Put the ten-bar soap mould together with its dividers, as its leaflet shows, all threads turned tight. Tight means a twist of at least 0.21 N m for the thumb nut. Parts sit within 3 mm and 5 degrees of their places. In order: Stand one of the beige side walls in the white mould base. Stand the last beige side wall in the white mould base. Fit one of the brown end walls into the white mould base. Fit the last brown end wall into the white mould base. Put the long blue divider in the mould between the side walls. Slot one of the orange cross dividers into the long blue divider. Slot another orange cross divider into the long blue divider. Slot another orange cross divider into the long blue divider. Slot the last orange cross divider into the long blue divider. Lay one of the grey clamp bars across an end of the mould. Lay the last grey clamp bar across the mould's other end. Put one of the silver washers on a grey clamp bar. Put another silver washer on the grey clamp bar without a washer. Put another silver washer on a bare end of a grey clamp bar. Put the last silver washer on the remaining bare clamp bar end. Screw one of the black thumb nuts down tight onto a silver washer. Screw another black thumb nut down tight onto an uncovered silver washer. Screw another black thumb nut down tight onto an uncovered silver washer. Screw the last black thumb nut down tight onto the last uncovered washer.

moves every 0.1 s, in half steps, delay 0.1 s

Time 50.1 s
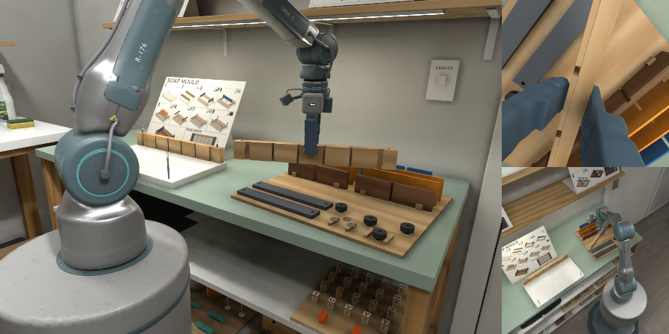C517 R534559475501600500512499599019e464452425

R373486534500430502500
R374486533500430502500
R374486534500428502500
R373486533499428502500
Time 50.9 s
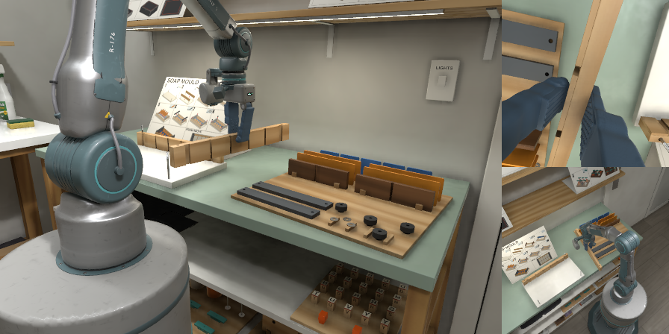C517 R483555489501600501422500562019e440445417

R374488534500430503500
R373490534499430503500
R373494534501428502500
R375496535501428502500
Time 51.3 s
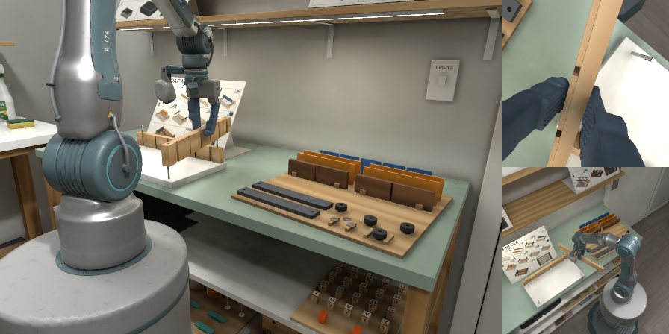C517 R461554495501600500403501522019e436444415

R374498535500428502500
R375498534500428502500
R374496534500428502500
R375496535500430502500
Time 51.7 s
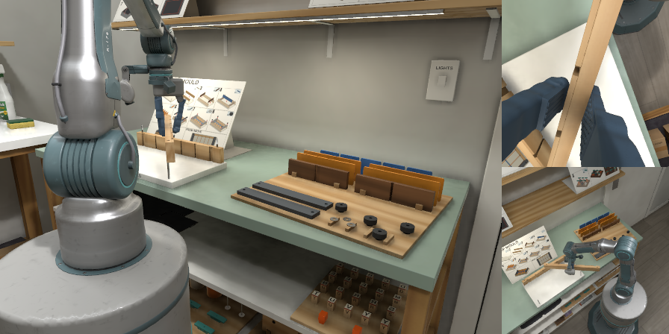C517 R432554503501600500406501465019e431445419

R376496535499430502500
R383496534501434503500
R397498529501442503500
R430504518500460503500
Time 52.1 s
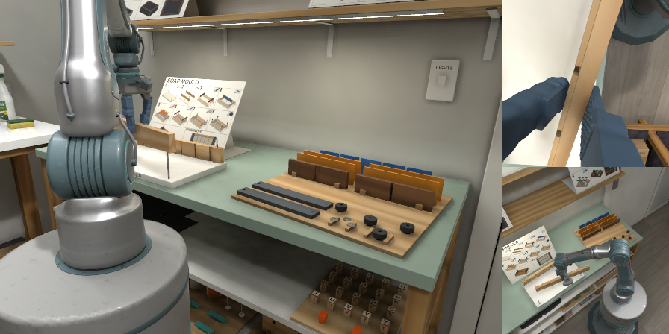C517 R409554510501600500432501426019e425447426

R460506510500478503500
R485504504
R496500501501498502500
hold
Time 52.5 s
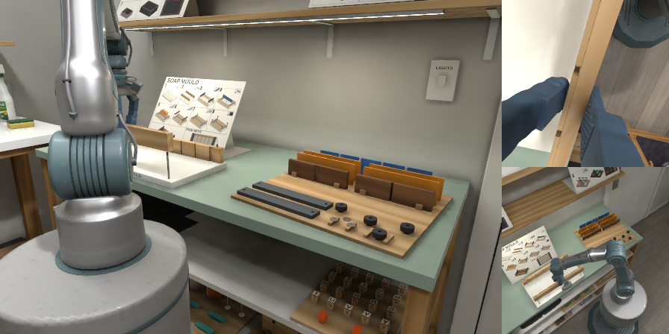C517 R403555511500600500440500420019e424448429

R500496497
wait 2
R503496498
R505496496
R505496496
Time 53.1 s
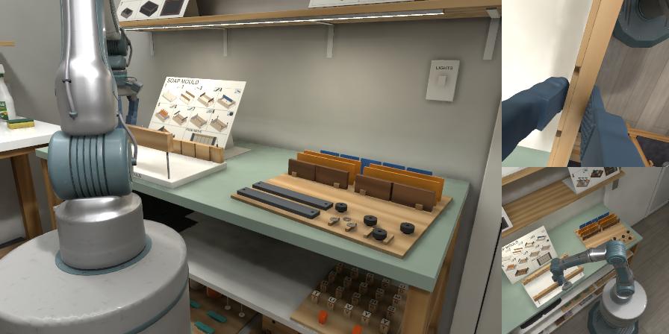C517 R404556511500600500440500420019e424448429

hold
hold
R500498497500496500500
R502500496
hold
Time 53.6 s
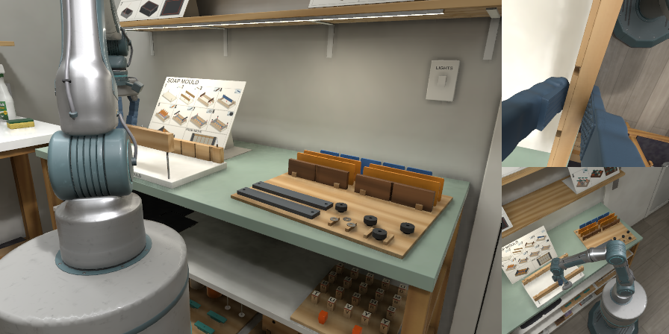C517 R404556511500600500441500419019e424448429

R503498498
R502502499
R502508499502498499500
hold
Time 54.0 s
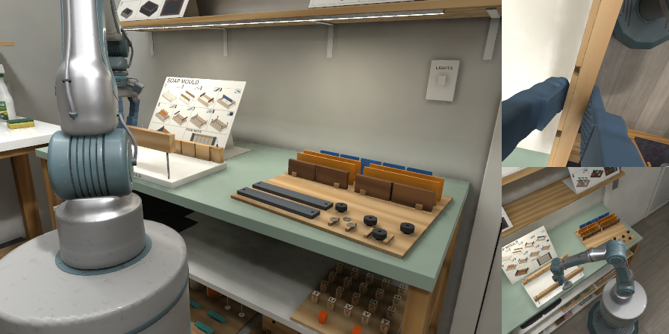C517 R404557511500600500441500419019e424448429

R502500496500500500500
R500496497
hold
R500498497
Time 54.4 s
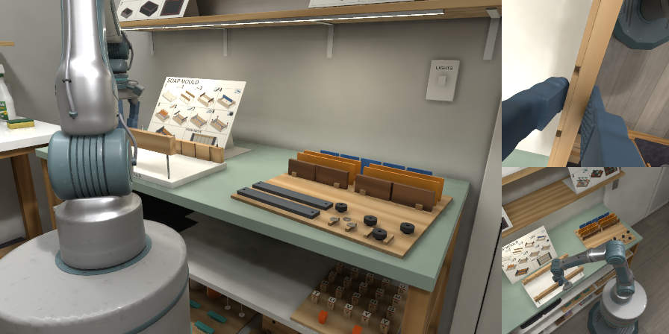C517 R404558511500600500442500419019e424448430

R500514497
R500534497
R500550497
R502554496
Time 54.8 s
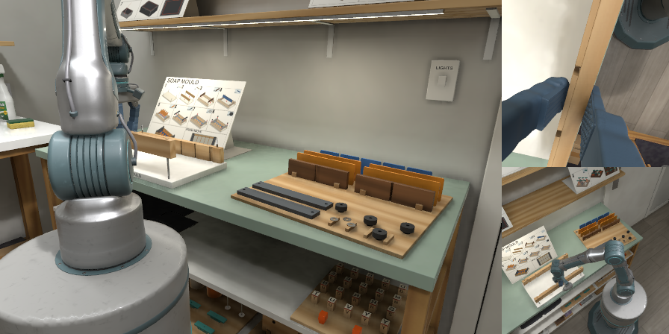C517 R404563511500600500442500419019e423449433

R502552496
R502548496
R500534497
R500520497
